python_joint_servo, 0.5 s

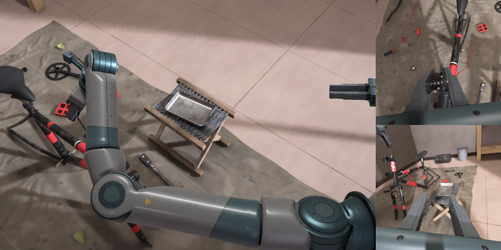R joints 25 23 -13 101 -94 66 -28, 649 -87 586, 33 91 -26, 85 -41 -33, 45. L joints 70 77 -53 79 54 -95 57, 559 803 704, 16 48 -86, 89 -45 -8, 28. Torso joints 343. Camera -166 537 1596, 58 -7 -81, -11 -99 1
right.servo_j([0.437, 0.404, -0.226, 1.760, -1.643, 1.158, -0.494])
right.gripper.move(0.045)
left.servo_j([1.223, 1.338, -0.931, 1.384, 0.936, -1.654, 0.992])
left.gripper.move(0.028)
torso.move(0.343)

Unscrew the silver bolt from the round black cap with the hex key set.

right.servo_j([0.438, 0.404, -0.226, 1.759, -1.644, 1.158, -0.494])
left.servo_j([1.076, 1.558, -0.898, 1.321, 1.524, -1.171, 0.251])
left.gripper.move(0.000)
